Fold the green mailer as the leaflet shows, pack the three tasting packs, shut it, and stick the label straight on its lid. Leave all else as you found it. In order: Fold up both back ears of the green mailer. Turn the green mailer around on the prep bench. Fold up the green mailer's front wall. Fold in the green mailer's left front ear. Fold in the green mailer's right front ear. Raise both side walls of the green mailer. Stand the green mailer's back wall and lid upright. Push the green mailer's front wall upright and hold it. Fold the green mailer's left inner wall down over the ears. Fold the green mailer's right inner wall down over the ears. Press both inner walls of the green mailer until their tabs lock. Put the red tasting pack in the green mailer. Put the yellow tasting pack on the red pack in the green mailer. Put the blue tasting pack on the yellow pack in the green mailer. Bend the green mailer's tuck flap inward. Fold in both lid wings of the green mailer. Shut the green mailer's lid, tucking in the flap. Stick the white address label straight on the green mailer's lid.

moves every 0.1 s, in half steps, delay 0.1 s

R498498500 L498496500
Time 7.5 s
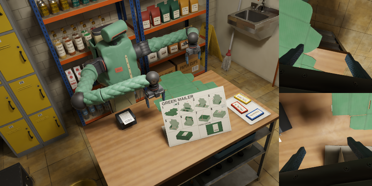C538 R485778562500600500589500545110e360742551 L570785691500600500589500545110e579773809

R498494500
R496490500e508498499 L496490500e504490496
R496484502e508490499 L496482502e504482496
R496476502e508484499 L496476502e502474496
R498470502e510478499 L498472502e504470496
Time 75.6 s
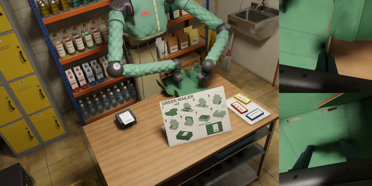C538 R529815649500600500455500589070e420722601 L576806638485595526589501546003e640742736

L481478532477500484500
L477482536475500484500
R498514500500502500500 L475488538473500486500e515496537
L473494540473502486500
L473502540473502488500
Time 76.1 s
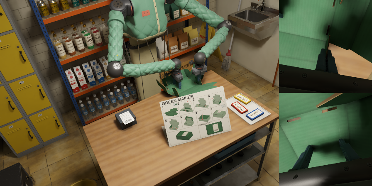C538 R529815650500600500453500589070e420722601 L572802645500600504588498547003e645740746

L473510540473502488500
L473516538475502488500
L477522534479502490500
L480524528481504492497
L484524519485504493500
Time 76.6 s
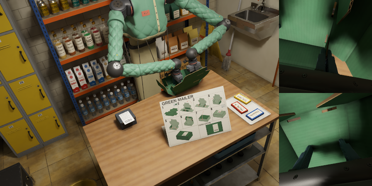C538 R529815650500600500454500589070e420722601 L568803653511597480588499548003e646742758

L489522513490502497500
L491518509498502500506
hold
hold
L494514502504502504500
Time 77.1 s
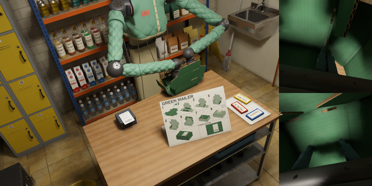C538 R529815650500600500454500589070e420722601 L566806657517593468588500547002e646744762

L496510500
hold
hold
R498470498e501482492 L496514500492502495490
R496426498500502500510e495462482 L494520502481502490500
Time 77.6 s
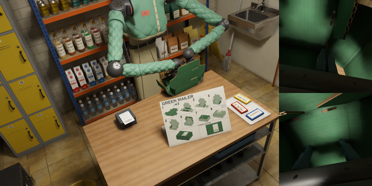C538 R529815650500600500454500589070e420722601 L566806657516594469588500547003e645744762

R482400498496502498500e478450480 L495522508477502488500
R458400500494500497524e456448484 L495520510479502490500
R436414501492498495500e437450489 L495516508489500493500
R420436505492498495514
R411472514492496497500
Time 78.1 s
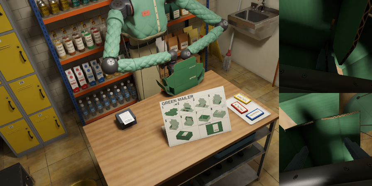C538 R522793649502600496454505589094e411710597 L566808658524585454588500547002e644747767

R407506520490496495500
R431548518481498492500
R465570509475500488500
R497552492481500490500
R514518475492500495500e504500498
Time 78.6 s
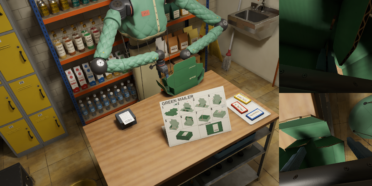C538 R504798652509598482453520586108e394713602 L566808658525585454588500547002e644747768

R519500466496500498500
R517498468
R517498468
R516498471502500500500
R512500479512500505500
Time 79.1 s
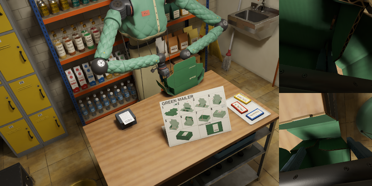C538 R508801645511597478453525585109e395712601 L566808658525585454588500547002e644747767

R505500490521500512500
R502500496519500510500
R502502500510500505500
R500506502
hold
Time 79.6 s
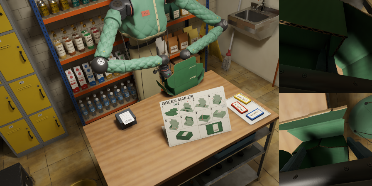C538 R509801642506599490452512587108e396709600 L566808658525585454588500547002e644747767

R500508500504500502500
hold
hold
L496514504498502500512
hold
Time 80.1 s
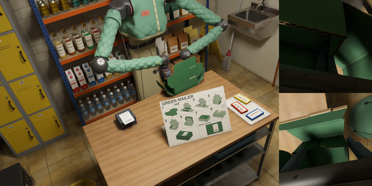C538 R509801642506599490452512587108e396709600 L566808658525585454588500547002e644747767

hold
hold
L498492502
L493468511e507488491
L488440519498500502512
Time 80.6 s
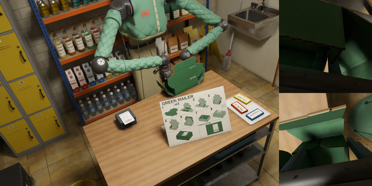C538 R510801641506599490452512587108e396709600 L565810658524585453588500547014e644748768

L486416529495500514500
L491408535490502529523
L516406527489502537500e552422570
L543414514487500537529e559402575
L571432512483498534500
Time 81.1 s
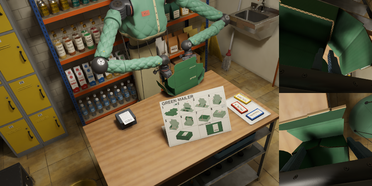C538 R510801641506599490452512587109e396709600 L564790665510585449587518546014e652737778

L586460519480496526517
L593486530477496516500
L593508536477494510500
R496508504 L592528538479492508500
L579546533480494506500
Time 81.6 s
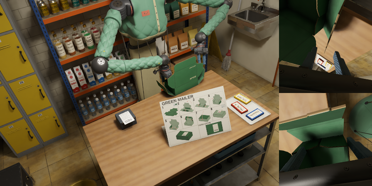C538 R510801641506599489452512587109e396709600 L586782670495575434579543543044e661711806

L546572520486496503500e490500529
L513588507
L498562500
L498524500
hold
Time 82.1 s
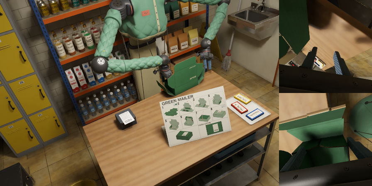C538 R510801641506599489452512587109e396709600 L597799675495568427577550541044e659710814

hold
L475492490497500508503
L452488476491500517504
L441488469490500519500
L437486467490498519506
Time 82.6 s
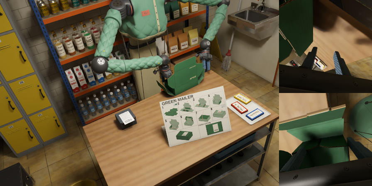C538 R510801641506599489452512587109e396709600 L594798673492567426575553540044e658714813

L424482458486498523500e480562474
L410482453484500527503
L414488455486502523500
L429494464491500515500
L444500473500500498500
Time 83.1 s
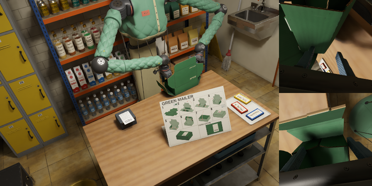C538 R510801641506599489452512587109e396709600 L573795661479554418560573533057e651731808

L454502478509500485500
L469506485512500479500
L483508493512500479500e504510450
L492510499512502479500
L494510499512502479500
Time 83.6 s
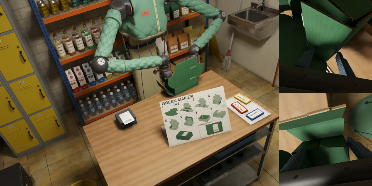C538 R510801641506599489452512587109e396709600 L564796656485560421567565537057e648740797

R496504504 L492510499514500475500
R494502504 L492512499516500471497
R494500504 L496514498516500473500
R494498504 L498512498514500477500
L498512502510500481500
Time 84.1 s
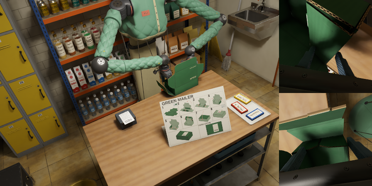C538 R510800641506599490452512587109e396709600 L562799655499571429579543543054e646744787

L498512502510500479488e493514460
L502516504514498475500e490516453
L506520503518498470490
L508520505518500470488
L509518507516500473490
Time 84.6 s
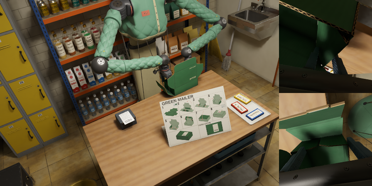C538 R510800642505599491452511587109e396709600 L563803656513576437585524546034e644748778

L509510507512500479494
L511506507511500483490
L508504505505500490475
hold
hold
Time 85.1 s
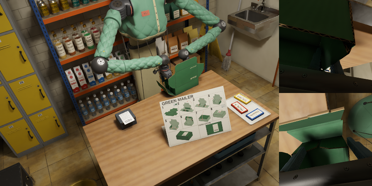C538 R509800641505599491452511587108e396709600 L565806657529579446588500547014e642750772

hold
hold
R498500502
hold
hold
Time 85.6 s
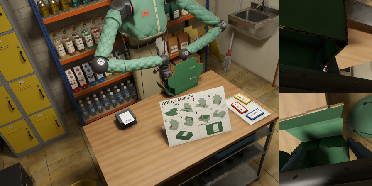C538 R510800642505599491452511587108e396709600 L566806657529579446588500547008e642750772

hold
hold
hold
hold
hold
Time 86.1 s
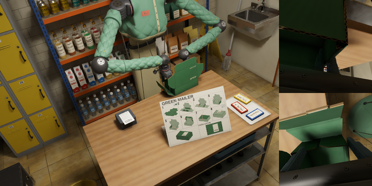C538 R510800642505599491452510587108e396709600 L566806657530579446588500548008e642751772

R496466500502508498500e494482495
R496436496501516492487e476472496
R495436488504532482500e449480508
R495460484508548473477
R494472480508556471500
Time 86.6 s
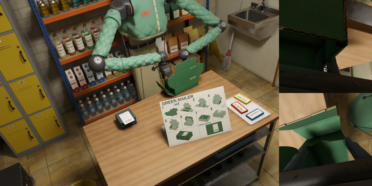C538 R509791640511599491464512592095e390705600 L566806657530579446588500548008e641751772

R494474478507556469489
R496476476507554469500
R496476476507556469490
R494478478505556469500e445514533
R490480479505556469490
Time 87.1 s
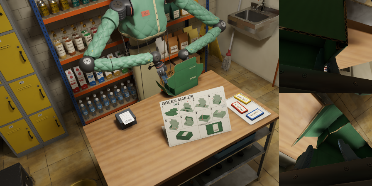C538 R508785634532594487517507598064e371710609 L566806657530579446588500548008e641751772

R488482477507556469500
R482484473509554467497
R463490463513550465500
R444498453517548462496
R429506446519548460500e397470567
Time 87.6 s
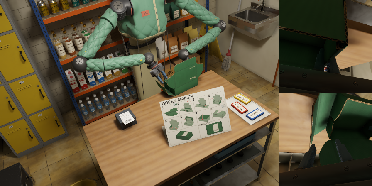C538 R505781628546585476558492581051e355713621 L566806657530579446588500548008e641751772

R428512450519544460497
R432526454519542462500
R447544464515534469500
R472570480509520483500
R492584495501508494500
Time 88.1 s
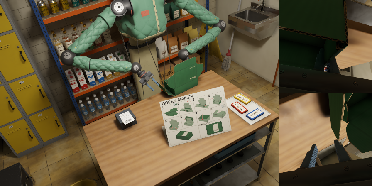C538 R487785615562571467576456547044e332708638 L565806657530579446588500548008e641751772

R502560502
Re510512495
hold
hold
R523492514505500494500
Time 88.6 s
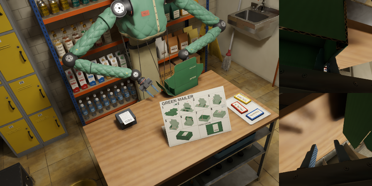C538 R485799613563569465576451542044e333714640 L565806657530579446588500548008e642751772

R546488526509500485503
R559486533510500479500
R561486535510500479506
R576482542514500475500
R589482551516500473503e545568504
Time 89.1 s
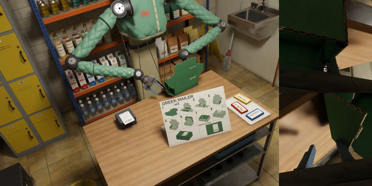C538 R495797618572562469569439538054e337721641 L565806657530579446588500548008e641751772

R582488547512500477500e547566504
R570494540507500485500e546560502
R555500535498500500500
R543502529491500515500
R526504518490500521500
